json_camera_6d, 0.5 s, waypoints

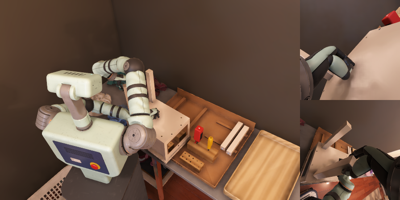R -139 -67 1383, 19 77 61, 96 -29 7, 27, tips 12 20 104, 18 59 105, 4 60 105. L 51 109 1517, 42 45 79, -66 74 -7, 0, tips 18 -37 68, 14 -42 105, 5 -37 62. Base. Camera 1373, -9 -72 -69
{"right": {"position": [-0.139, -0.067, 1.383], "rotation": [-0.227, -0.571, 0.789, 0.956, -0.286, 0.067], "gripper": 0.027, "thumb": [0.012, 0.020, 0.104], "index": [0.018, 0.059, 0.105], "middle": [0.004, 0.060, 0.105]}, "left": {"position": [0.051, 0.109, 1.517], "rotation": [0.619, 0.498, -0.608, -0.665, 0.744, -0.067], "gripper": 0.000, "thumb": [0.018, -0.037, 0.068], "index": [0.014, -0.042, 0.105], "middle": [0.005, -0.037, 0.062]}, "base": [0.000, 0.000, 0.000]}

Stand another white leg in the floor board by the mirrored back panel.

{"right": {"position": [-0.136, -0.073, 1.381], "rotation": [-0.226, -0.571, 0.789, 0.956, -0.284, 0.068], "gripper": 0.013, "thumb": [0.020, 0.059, 0.085], "index": [0.017, 0.033, 0.096], "middle": [0.004, 0.044, 0.100]}, "left": {"position": [0.052, 0.115, 1.526], "rotation": [0.620, 0.501, -0.604, -0.671, 0.737, -0.079], "gripper": 0.000, "thumb": [0.018, -0.037, 0.067], "index": [0.016, -0.032, 0.101], "middle": [0.004, -0.036, 0.062]}, "base": [0.000, 0.000, 0.000]}
